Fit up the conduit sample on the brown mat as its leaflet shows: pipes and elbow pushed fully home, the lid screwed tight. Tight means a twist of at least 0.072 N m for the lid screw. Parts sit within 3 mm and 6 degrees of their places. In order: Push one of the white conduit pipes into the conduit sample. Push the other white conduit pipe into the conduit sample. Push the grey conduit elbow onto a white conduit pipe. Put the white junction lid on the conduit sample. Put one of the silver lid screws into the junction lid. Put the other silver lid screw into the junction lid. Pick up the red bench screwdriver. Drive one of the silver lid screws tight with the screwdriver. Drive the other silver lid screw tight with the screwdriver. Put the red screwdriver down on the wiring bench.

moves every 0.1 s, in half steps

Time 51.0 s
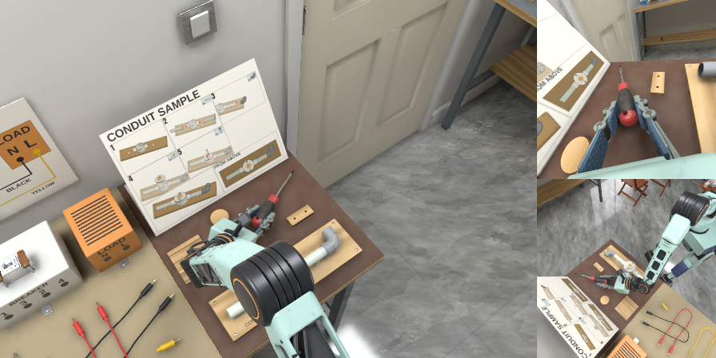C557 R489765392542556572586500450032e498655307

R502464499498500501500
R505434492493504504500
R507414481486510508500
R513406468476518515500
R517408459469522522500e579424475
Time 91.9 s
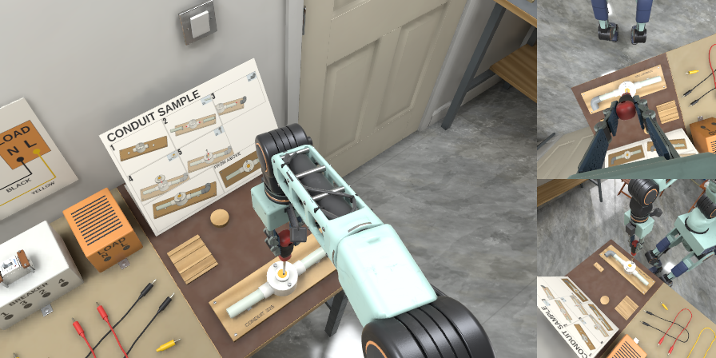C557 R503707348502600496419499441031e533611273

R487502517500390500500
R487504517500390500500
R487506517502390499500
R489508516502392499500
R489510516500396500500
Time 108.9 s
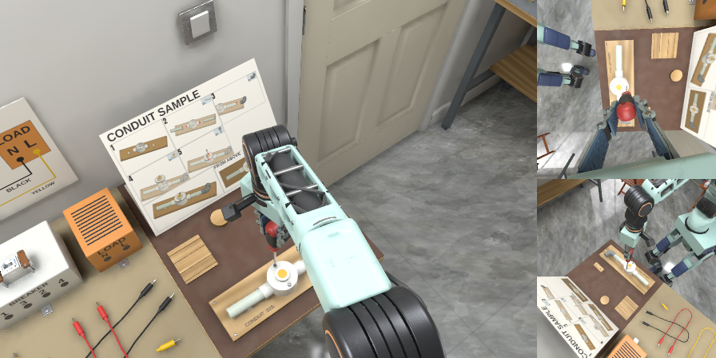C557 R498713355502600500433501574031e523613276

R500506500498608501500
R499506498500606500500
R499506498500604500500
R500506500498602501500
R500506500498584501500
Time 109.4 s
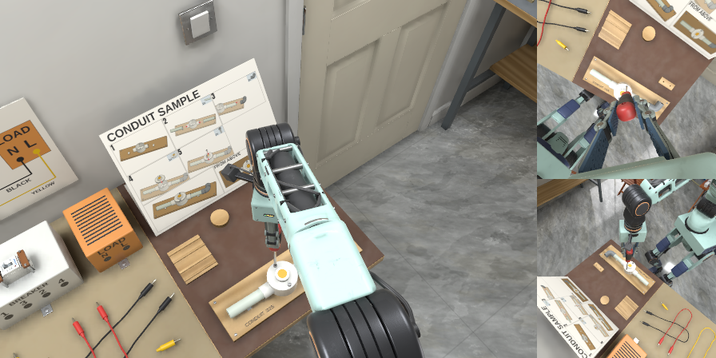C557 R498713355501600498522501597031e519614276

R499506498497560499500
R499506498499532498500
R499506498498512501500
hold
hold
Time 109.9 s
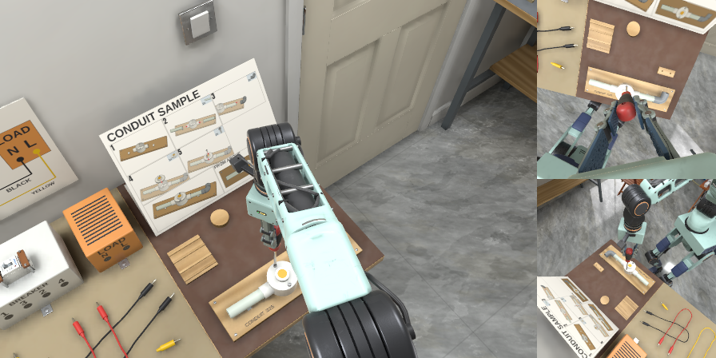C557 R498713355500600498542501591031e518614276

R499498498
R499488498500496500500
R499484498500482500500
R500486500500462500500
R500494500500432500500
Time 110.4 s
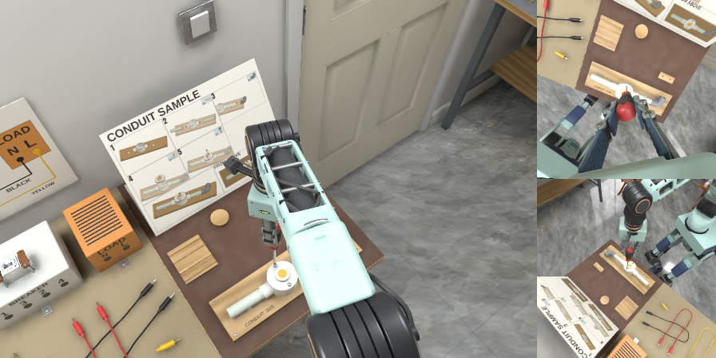C557 R498710355501600498522502597031e519614275

R500498500500406500500
R499500498500396500500
R500500500500394500500
R500500500500396500500
R500500500500396500500
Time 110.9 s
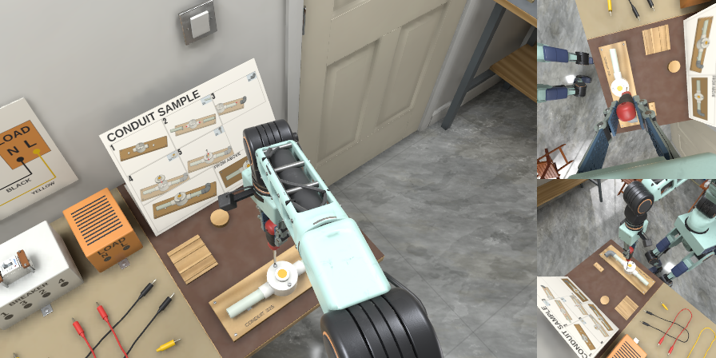C557 R498710355501600499431501573031e523613276

R500500500500392500500
R502500499500394500500
R502500499500396500500
R500498500501394502500
R500500500501394502500
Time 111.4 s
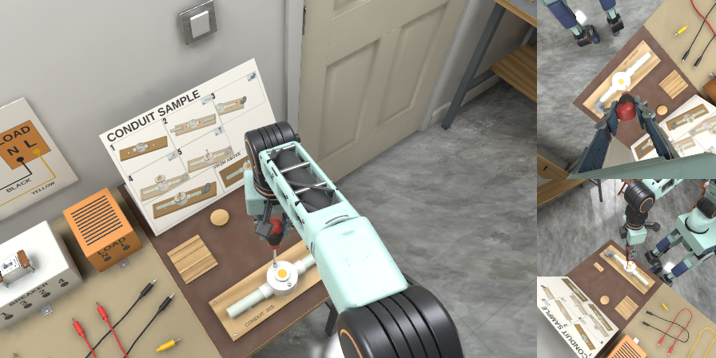C557 R498710355500600501400500491031e527613276

R502500499502392499500
R500500500502394499500
R501500502500394500500
R501500502500394500500
R500500500500394500500
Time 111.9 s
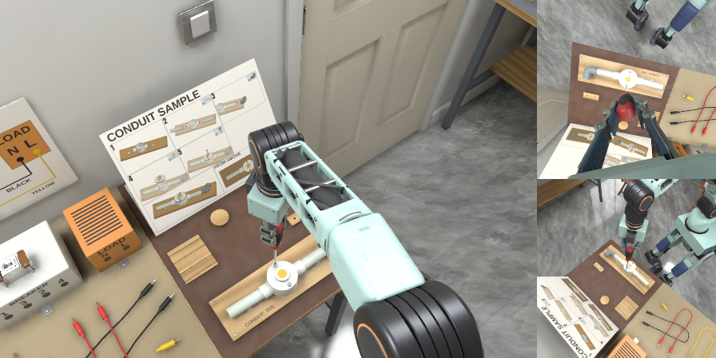C557 R498710355498600501464500407031e531613277

R500500500500394500500
R500500500500394500500
R500500500500394500500
R500500500500394500500
R500500500500394500500
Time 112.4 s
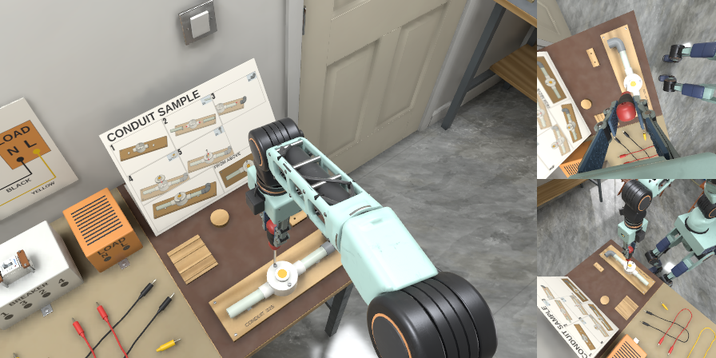C557 R498710355498600499559500419031e535614280

R501500502501398502500
R500498500501414502500
R500500500500440500500
R498500501500468500500
R500500500
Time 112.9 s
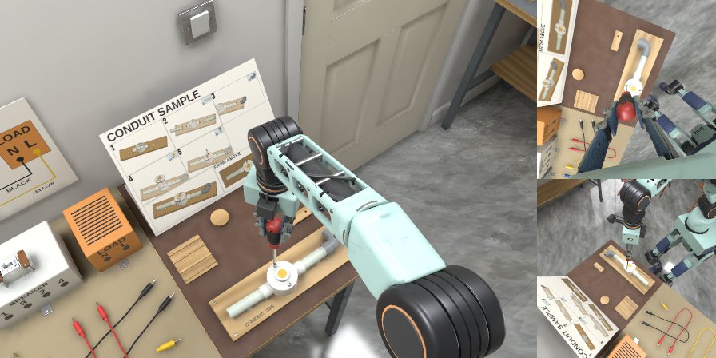C557 R498710355498600498594501465031e538615282

hold
hold
R500504500502500499500
R500508500
R500510500502502499500
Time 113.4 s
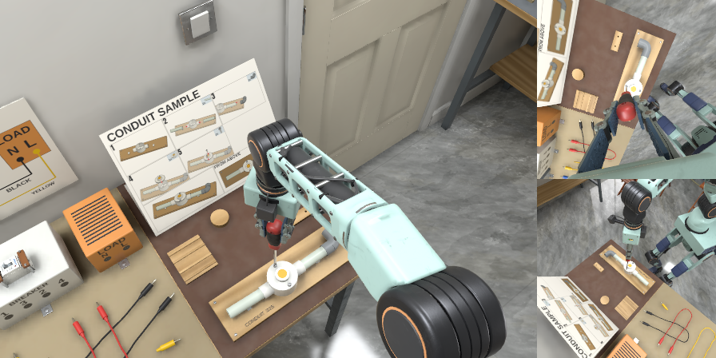C557 R498711355498600499594501465031e538615282

R500512500500504500500
R500510500500508500500
R500508500500512500500
R500508500500524500500
R500508500500540500500
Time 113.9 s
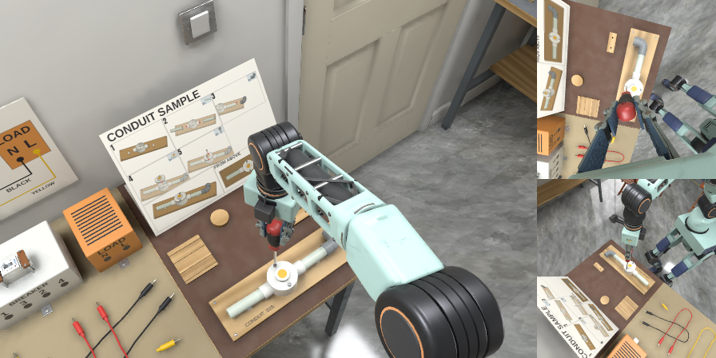C557 R498713355498600499587501451031e538615282

R500508500500568500500
R500508500499592498500
R498508501499604498500
R500508500500608500500
R500508500500608500500
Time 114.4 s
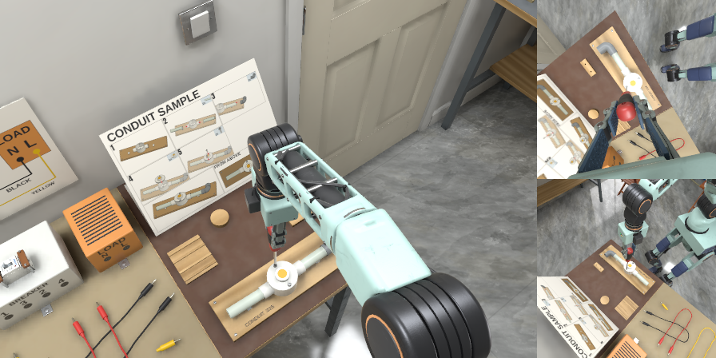C557 R498713355498600500518500402031e534614280

R500508500500606500500
R500508500499606498500
R500508500500606500500
R500506500500608500500
R500506500498606501500
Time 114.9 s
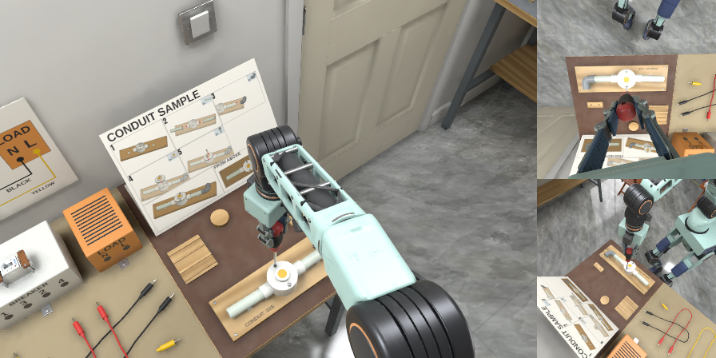C557 R498713355499600501427500431031e530613278

R500506500498606501500
R499506498500606500500
R497506499499606498500
R497506499498606501500
R500506500498608501500
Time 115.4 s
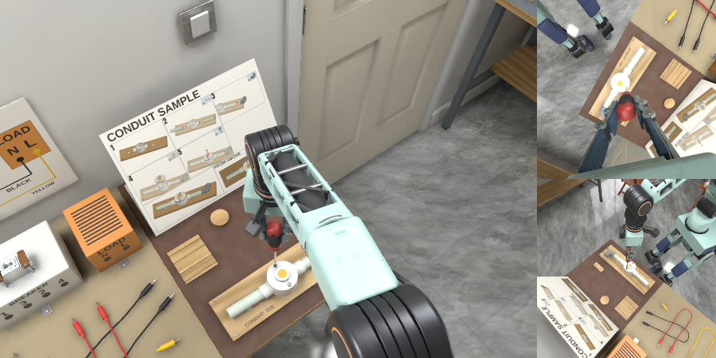C557 R498713355501600500403500523031e525613277

R499506498498606501500
R497506499498606501500
R499506498498608501500
R500506500500606500500
R500506500500606500500
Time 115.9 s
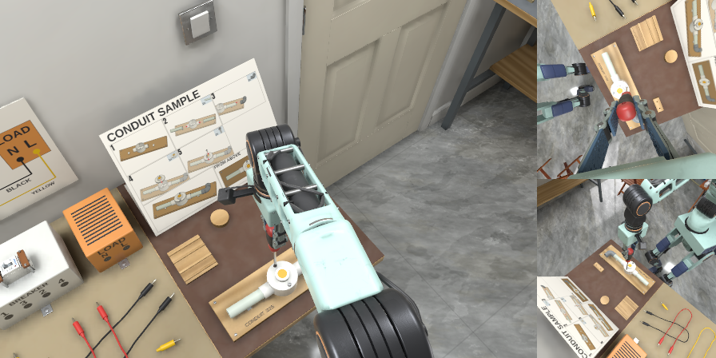C557 R498713355500600499457501590031e521614276

R500506500497606499500
R500506500497602499500
R499506498499584498500
R499506498500560500500
R499506498498532501500
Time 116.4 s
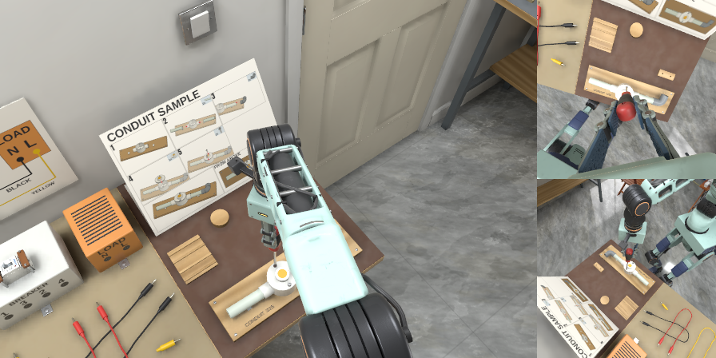C557 R498713355500600499537501593031e517614275

R499506498498512501500
hold
R499506498
hold
R499498498
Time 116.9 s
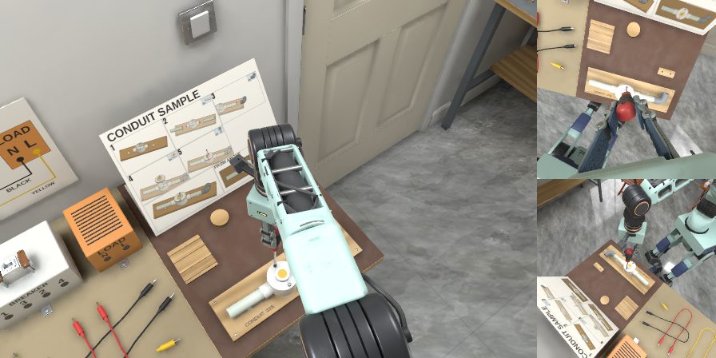C557 R498713355500600499542501591031e517614275

R499490498500498500500
R499484498500482500500
R500486500500462500500
R501494502500432500500
R500498500500408500500
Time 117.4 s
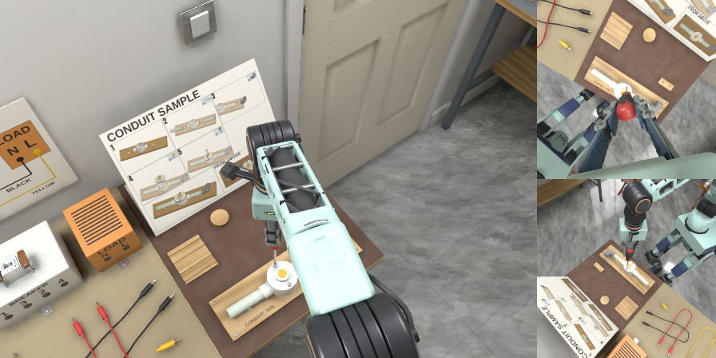C557 R498711355500600499504501600031e519614275

R500498500500398500500
R500500500500394500500
R500500500500394500500
R500500500500394500500
R500500500500394500500
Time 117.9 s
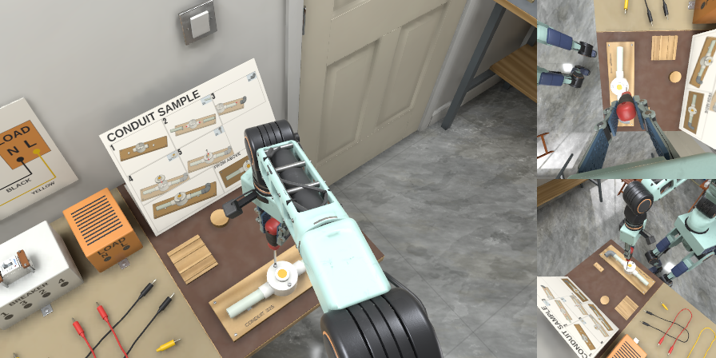C557 R498711355501600499418501557031e523613276

R500500500500394500500
R500498500500394500500
R500498500500394500500
R502500499501394502500
R502500499501394502500
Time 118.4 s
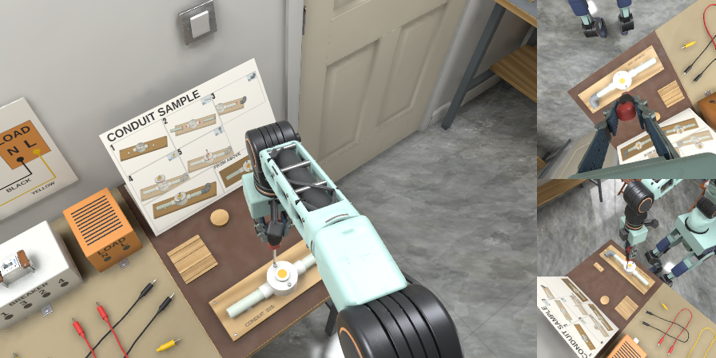C557 R498710355500600500408500462031e527613276

R502500499500396500500
R500500500500394500500
R500500500500394500500
R500500500502392499500
R500500500502392499500
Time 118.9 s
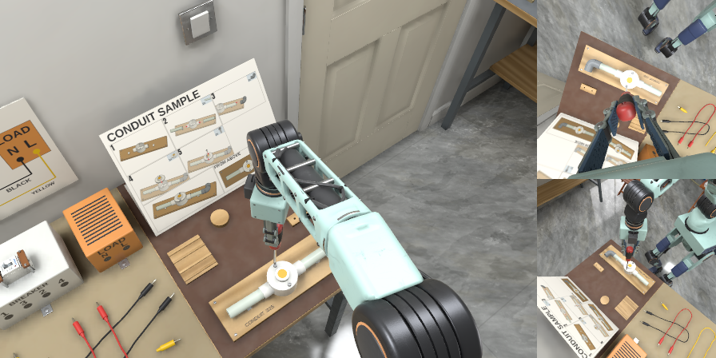C557 R498710355499600500483500401031e531613278

R500500500500394500500
R500500500500394500500
R500500500500394500500
R500500500500396500500
R501500502500398500500
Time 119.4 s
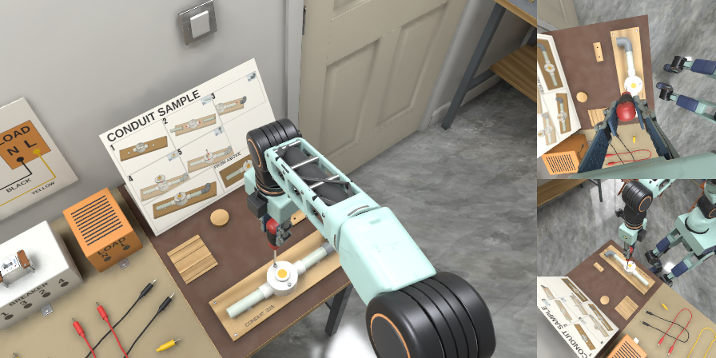C557 R498710355499600499567500425031e535614280

R501500502500414500500
R498500501501438502500
R500500500501468502500
R500500500500490500500
hold
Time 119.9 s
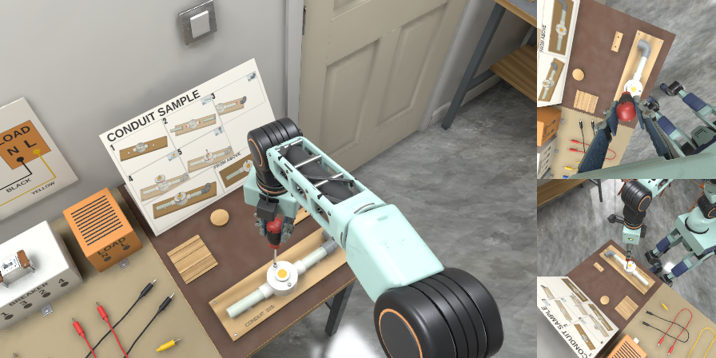C557 R498711355499600499594501465031e537614281

hold
R499504498
R499508498502500499500
R500510500502502499500
R500510500502504499500
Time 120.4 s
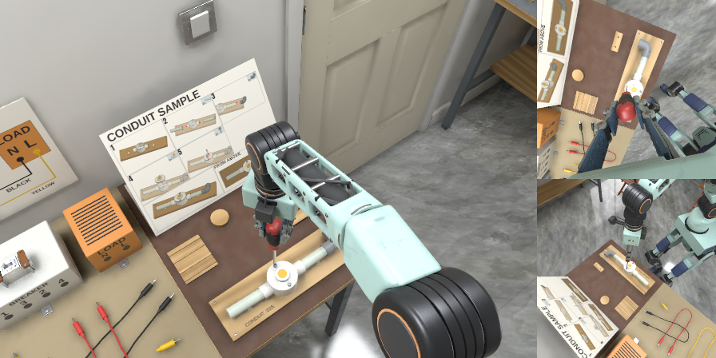C557 R498712355499600500593501464031e537614281

R502510499500508500500
R500508500500512500500
R500506500500524500500
R500508500500540500500
R500508500500568500500
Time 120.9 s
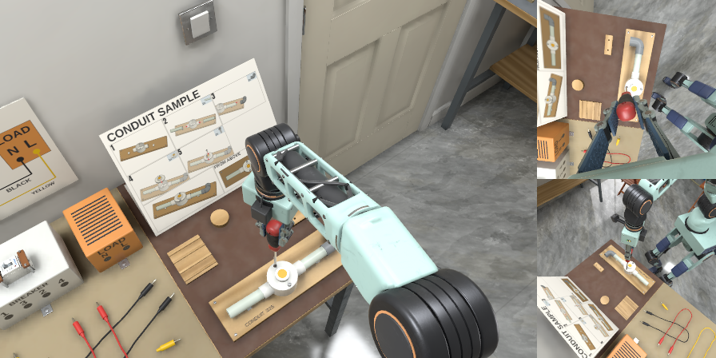C557 R498713355499600500581500442031e536614281

R500506500500592500500
R498506501498602501500
R500506500498606501500
R500506500500608500500
R500506500500606500500
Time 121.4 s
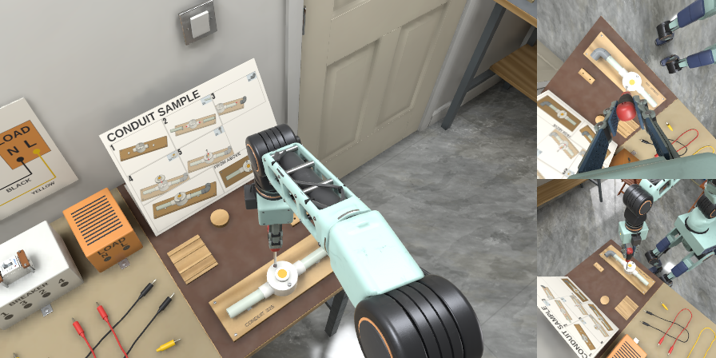C557 R498713355500600500498500400031e532614279

R500506500497606499500
R500506500497606499500
R499506498500608500500
R499506498500606500500
R500506500498604501500
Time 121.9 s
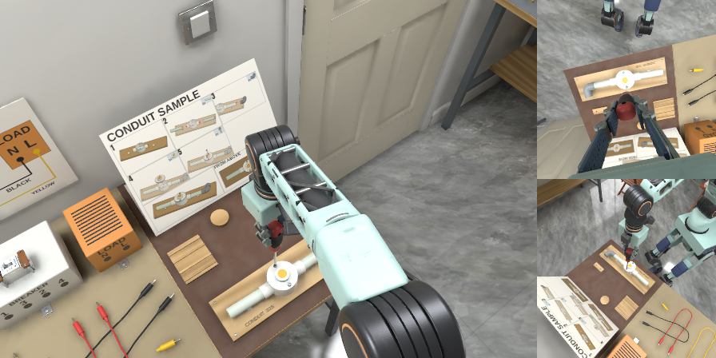C557 R498713355500600500416500447031e528613278

R500506500498606501500
R499506498498608501500
R497506499498606501500
R497506499498606501500
R498506501498606501500
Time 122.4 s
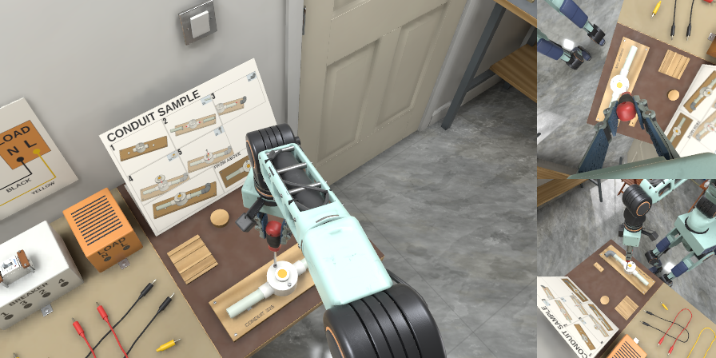C557 R498713355500600499409501542031e524614277

R499506498498606501500
R500506500500608500500
R499506498500606500500
R500506500498604501500
R500506500498608501500
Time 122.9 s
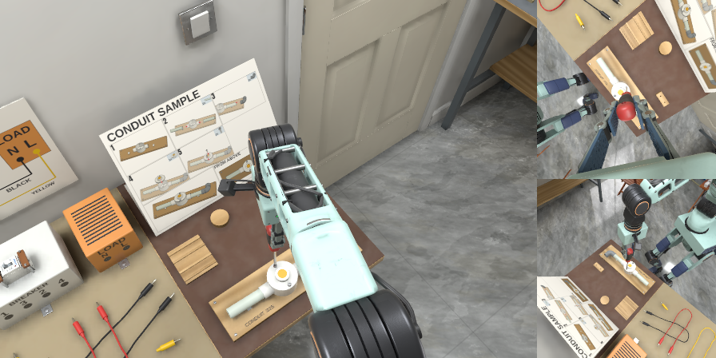C557 R498713355499600499476501597031e520614276

R499506498500602500500
R499506498500584500500
R499506498498562501500
R498506501498532501500
R497506499
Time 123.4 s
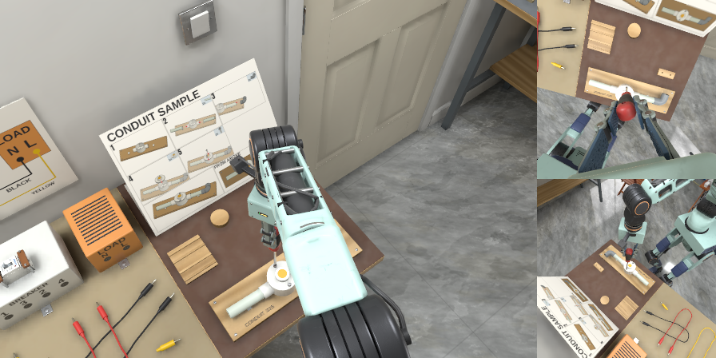C557 R498713355499600499541501591031e517614274

R499506498500502500500
R499506498498502501500
hold
hold
R499498498
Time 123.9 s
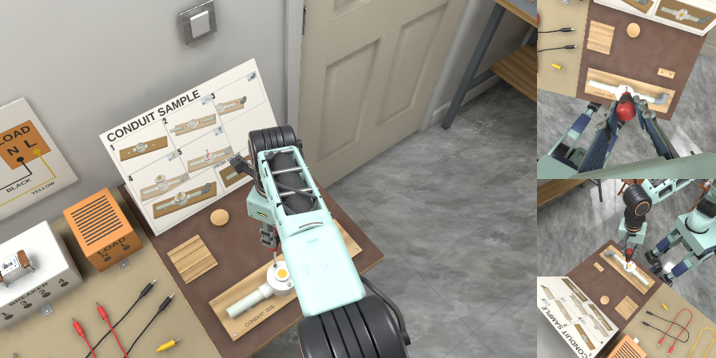C557 R498713355499600500542501591031e517614274

R499488498498496501500
R499484498498482501500
R502486499500462500500
R501494502500432500500
R500498500500408500500
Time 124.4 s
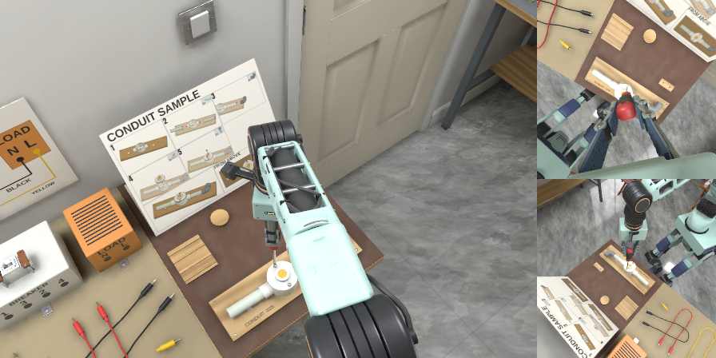C557 R498711355499600499513501599031e519614274

R501500502500398500500
R500500500501394502500
R500500500501394502500
R500500500500394500500
R500500500500394500500
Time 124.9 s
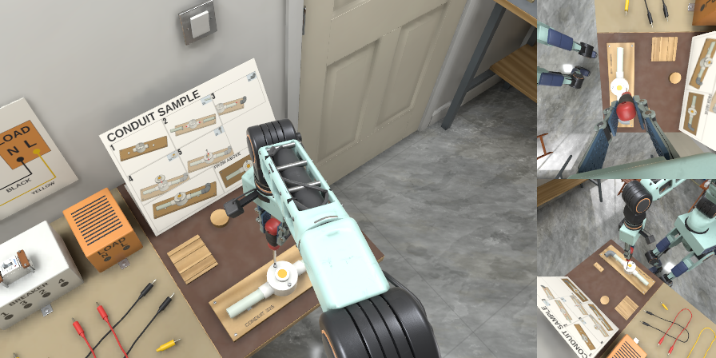C557 R498711355500600498418501557031e523613276

R500500500500396500500
R500498500500394500500
R500498500500394500500
R500500500500394500500
R500500500501394502500
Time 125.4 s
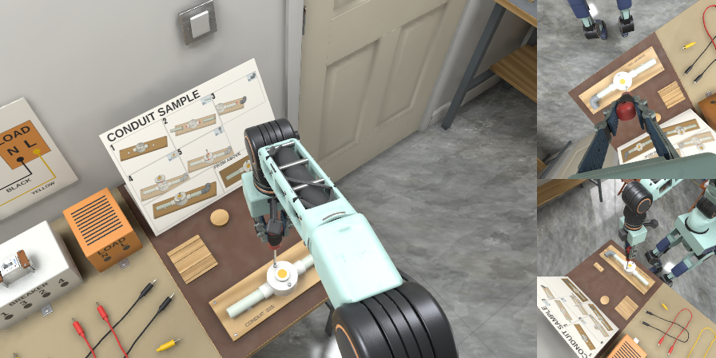C557 R498711355500600499408500462031e526613277

R500500500501394502500
R500500500500394500500
R500500500500394500500
R500500500500394500500
R500500500500392500500
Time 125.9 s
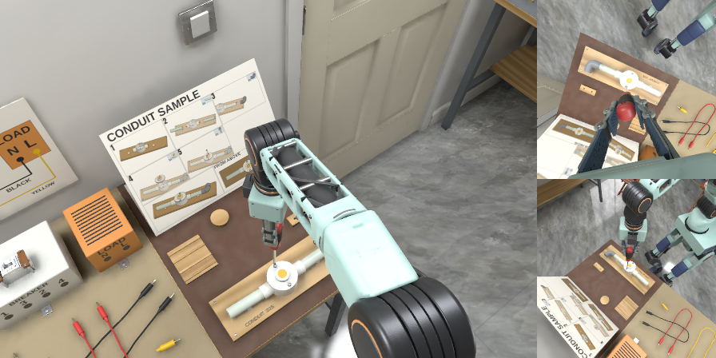C557 R498711355500600499483499401031e530613278

R500500500503392501500
R500500500501394502500
R502500499500396500500
R500500500500394500500
R500500500500396500500
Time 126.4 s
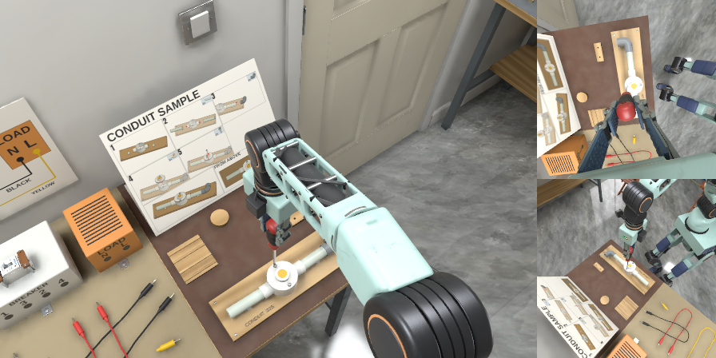C557 R498711355500600500574500433031e534614280

R500500500500416500500
R500500500500442500500
R500498500500468500500
hold
R500500500500498500500
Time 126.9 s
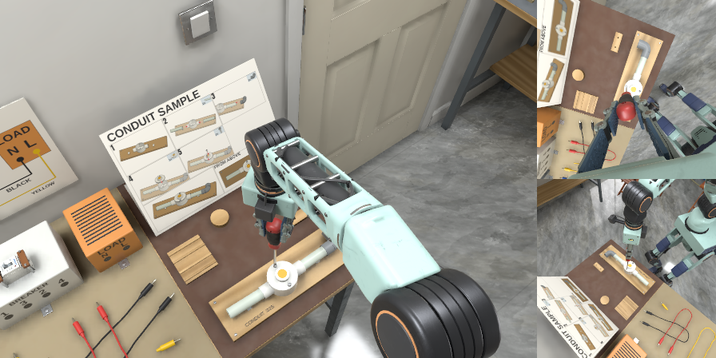C557 R498711355500600499594500465031e537614281

hold
hold
R500504500
R500508500503500501500
R500510500503502501500
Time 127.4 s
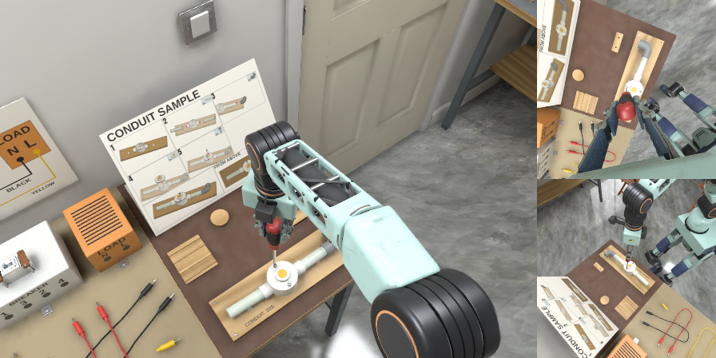C557 R498712355499600500594501465031e537614281

R502510499502504499500
R500510500500508500500
R500508500500512500500
R500506500500524500500
R500506500500542500500
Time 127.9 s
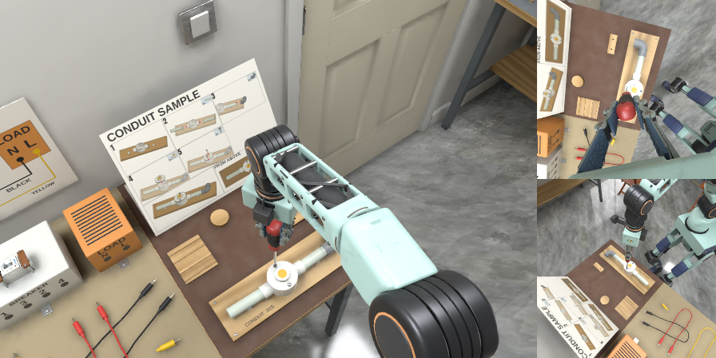C557 R498713355500600501587501451031e536614280

R500506500500570500500
R500506500500596500500
R500506500500606500500
R500506500498608501500
R500506500498610501500
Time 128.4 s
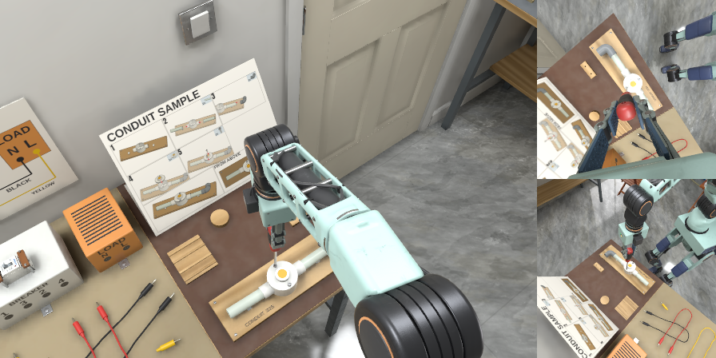C557 R498713355501600500516500401031e532614279

R498506501499610498500
R497506499499610498500
R500506500500610500500
R502506499500610500500
R500506500498608501500
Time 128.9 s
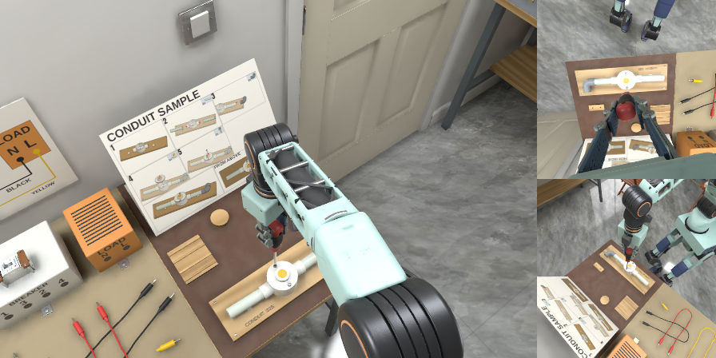C557 R498713355501600499430500428031e528614279

R500506500498608501500
R499506498500606500500
R499506498500588500500
R500506500500566500500
R500506500498536501500
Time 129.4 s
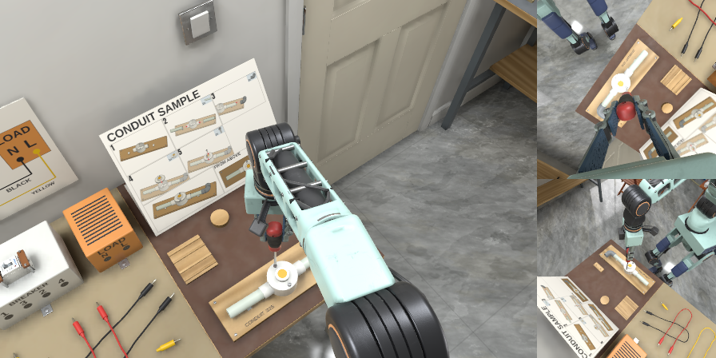C557 R498713355500600498400500507031e524614277

hold
hold
R499488498
R500472500498496501500
R499460506500466500500
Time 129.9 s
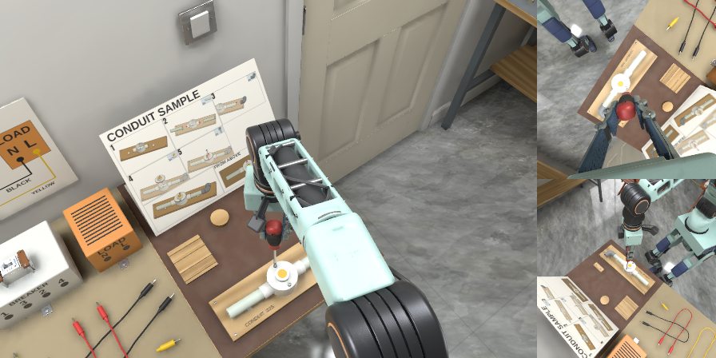C557 R498710355500600498400500504031e525614277

R499462510500434500500
R498486515496416498500
R499496517496408498500
R498498520496408498500
R498498520495410496500
